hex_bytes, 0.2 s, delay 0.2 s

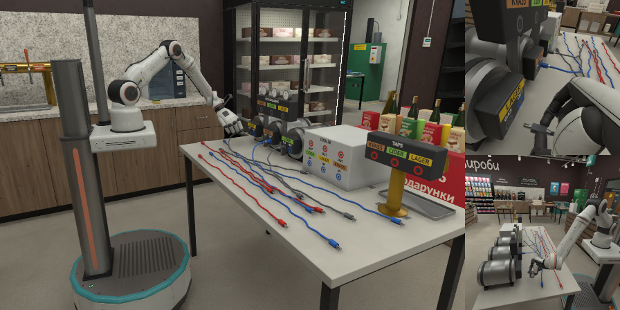R 46 500 1902, 43 88 19, 39 0 -92, 2, tips 26 49 153, 26 81 156, 9 64 88, -15 61 79, -31 60 72. Base. Camera 1362, 0 32 95, 100 1 0

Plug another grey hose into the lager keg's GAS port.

85A7F7825800800800FFE7FE7E980C7F381F813800800800800800800800800800800800800
